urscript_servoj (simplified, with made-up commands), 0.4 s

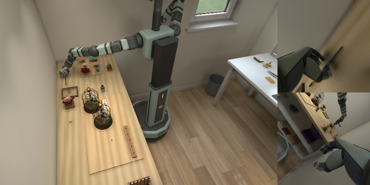R joints 145 34 5 137 -10 -14 -100, 328 -130 156, 0 7 -100, 5 100 7, 37, tips 13 15 104, 20 64 105, 5 65 105, -8 34 55. L joints 58 67 108 38 49 28 -52, 403 727 12, -10 3 -100, -22 -98 -1, 9, tips 14 -24 90, 15 -55 92, 5 -36 62, -8 -34 56. Torso joints 791. Base. Camera -1022 845 1113, 58 -39 -71, -52 -85 4
right: servoj([2.5315, 0.6001, 0.0912, 2.3865, -0.1682, -0.2526, -1.7434])
right: rq_move(138)
right: set_thumb([0.013, 0.015, 0.104])
right: set_index([0.020, 0.064, 0.105])
right: set_middle([0.005, 0.065, 0.105])
right: set_ring([-0.008, 0.034, 0.055])
left: servoj([1.0146, 1.1752, 1.8886, 0.6584, 0.8571, 0.4843, -0.9022])
left: rq_move(225)
left: set_thumb([0.014, -0.024, 0.090])
left: set_index([0.015, -0.055, 0.092])
left: set_middle([0.005, -0.036, 0.062])
left: set_ring([-0.008, -0.034, 0.056])
set_torso([0.791])
set_base([0.000, 0.000, 0.0000])

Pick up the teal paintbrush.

right: set_thumb([0.012, 0.015, 0.104])
left: servoj([0.9981, 1.1350, 1.8769, 0.5842, 0.8226, 0.4466, -0.9201])
left: set_index([0.014, -0.056, 0.092])
left: set_middle([0.006, -0.037, 0.062])
left: set_ring([-0.008, -0.034, 0.055])
set_base([0.000, 0.000, -0.0002])
